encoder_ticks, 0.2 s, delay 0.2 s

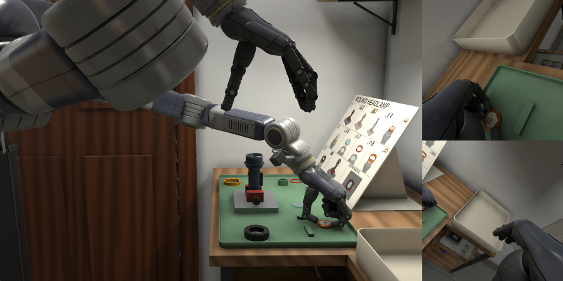R joints 42 103 -55 112 79 -106 67, 433 -131 316, 0 0 -100, 100 0 0, 96, tips 15 -12 123, 21 106 124, 4 106 125, -13 107 122, -28 104 102. L joints 37 70 -92 75 63 -47 13, 605 123 6, 0 0 -100, -87 50 0, 17, tips 17 -24 107, 17 -68 108, 6 -44 74, -10 -40 66, -22 -39 59. Torso joints 544. Base. Camera 357 -712 372, -1 98 -19, 100 1 -2
2520,3218,1427,3318,2952,847,2807,96,15,-12,123,21,106,124,4,106,125,-13,107,122,-28,104,102,2472,2847,1001,2905,2769,1515,2196,17,17,-24,107,17,-68,108,6,-44,74,-10,-40,66,-22,-39,59,544,0,0,2048

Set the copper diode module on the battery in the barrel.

2520,3218,1427,3318,2952,847,2807,96,15,-12,123,21,106,124,4,106,125,-13,107,122,-28,104,102,2472,2847,1001,2905,2769,1515,2196,13,17,-26,105,17,-64,107,6,-44,71,-10,-40,63,-21,-39,56,544,0,0,2048
